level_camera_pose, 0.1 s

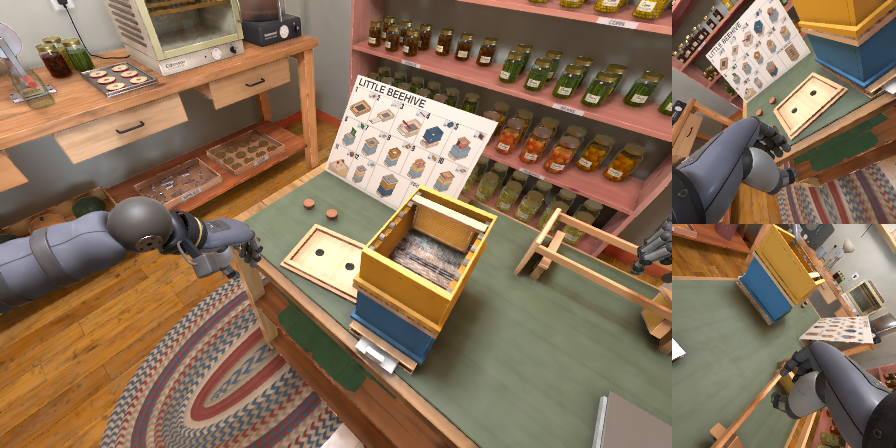R 537 430 299, 4 99 10, -92 0 38, 15, tips 15 27 124, 15 69 126, 6 44 74, -10 40 66, -21 39 60. L -179 486 353, 0 100 0, -62 0 -78, 24, tips 15 -27 124, 21 -66 125, 4 -66 125, -12 -67 122, -28 -68 109. Base. Camera 1420, 0 72 69, 100 0 0
R634607325504599510408500538015t500500500i500500500m500500500r500500500l500500500 L455621338500600500438500422024t500500500i500500500m500500500r500500500l500500500 B500500500

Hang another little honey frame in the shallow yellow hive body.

R645614325504600506414501551015 L455622338500600500438500422023
